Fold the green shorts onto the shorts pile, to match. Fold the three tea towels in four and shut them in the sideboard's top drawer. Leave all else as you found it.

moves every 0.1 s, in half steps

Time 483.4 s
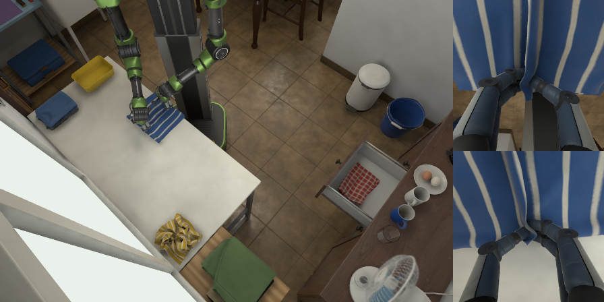C565 R365892472503600503573500432000t500494642i512508645m488508645e364799535 L394892507498600496427502568000t500508642i512492644m488493644e477799533

R500468500498498499500m500484492 L501470503
R499452502497498498500i500485493 L502452501497500501500m500514494
R498438503492498493500 L501440503492500498500
R500430504488500489500 L502432504486500492500
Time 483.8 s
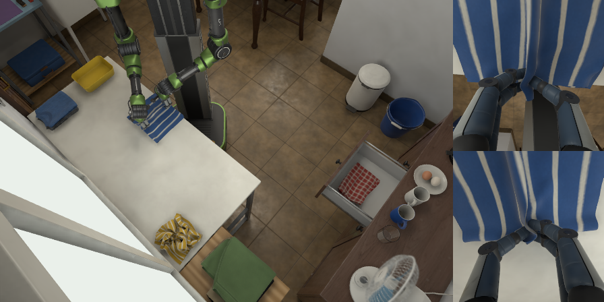C565 R365885471504600501573498432000t500494642i512508645m488508645e363799539 L394885507498600494427503568000t500508642i512492644m488493644e480799535

R500426504486500485500 L500428504483500490500
R498426503484500484500 L500426504480500486500i500515493
R499428502485500482500 L500428504480500486500
R498430503485500482500 L500428504480502486500m500514493
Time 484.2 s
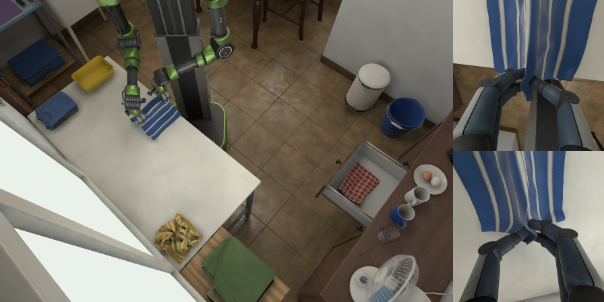C565 R365873472513599492573485433000t500494642i512507645m488508645e362798548 L394873507505599484428515567000t500508642i512492645m488493644e483799535

R499428502481500480500 L500428504479502484500
R499426502480500479500 L498426503477500480500t500482490
R498426503478500478500 L497426505478500478500
R498428503478500478500 L497426505477500475500
